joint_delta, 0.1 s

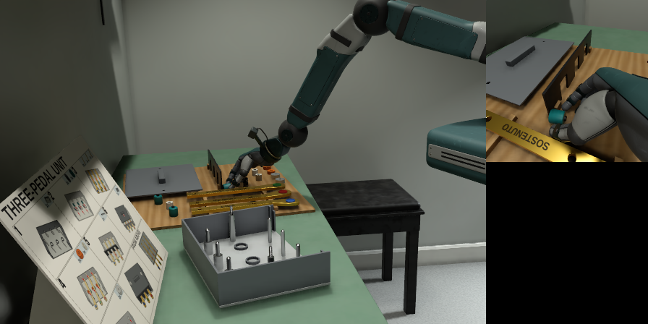R joints -35 62 88 -20 61, 614 437 804, 4 67 -74, 98 -16 -9, 16, tips 15 25 125, 15 68 126, 6 44 75. Torso joints 640. Base. Camera -708 968 1261, 88 -38 -27, -41 -91 -4

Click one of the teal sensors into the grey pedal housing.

R500498502501499490t500508500i500494500m500500500 B500500500
